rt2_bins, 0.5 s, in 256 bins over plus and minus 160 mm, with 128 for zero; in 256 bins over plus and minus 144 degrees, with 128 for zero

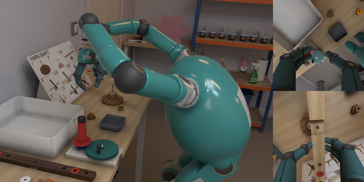R 507 -42 146, -4 3 -100, 41 91 1, 28, tips 0 -23 145, 12 22 146, -12 22 146. L 420 325 236, 0 1 -100, -70 -71 -1, 37, tips 0 28 145, 12 -26 146, -12 -26 146. Base. Camera 22 1222 617, 21 -90 -38, -97 -25 6

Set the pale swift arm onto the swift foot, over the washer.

0 124 120 124 128 127 128 229 128 128 128 128 128 128 128 128 128 128 128 128 128 128 128 180 128 128 128 128 128 128 128 128 128 128 128 128
